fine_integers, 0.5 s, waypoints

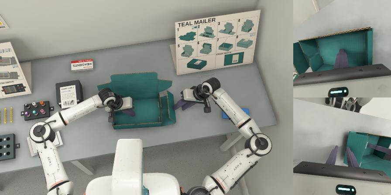R 492 -237 57, -1 42 -91, -1 91 42, 34. L 487 0 17, 0 -38 -93, 2 93 -38, 0. Base. Camera -2 -46 1427, 38 -2 -93, -6 -100 0
49185,-23675,5720,141,-30655,-6704,3376,48717,-46,1659,335,30805,-6016,0,0,0,0

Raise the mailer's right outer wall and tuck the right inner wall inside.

49208,-23622,6065,141,-30649,-6824,3400,48600,-141,977,334,30867,-5983,0,-1,10,3
